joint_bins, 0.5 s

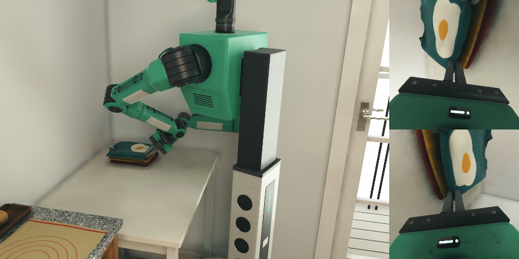R joints -2 25 -27 106 14 -47 -80, 538 -165 844, 65 29 -70, 64 28 72, 6. L joints 65 -5 -125 87 30 -94 50, 486 -47 845, 66 30 -69, -63 -28 -72, 5. Torso joints 800. Base. Camera -705 1300 1586, 53 -78 -32, -82 -57 3

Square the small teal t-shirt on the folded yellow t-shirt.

125 129 129 129 127 135 128 13 127 126 126 128 125 124 131 11 128 128 128 128
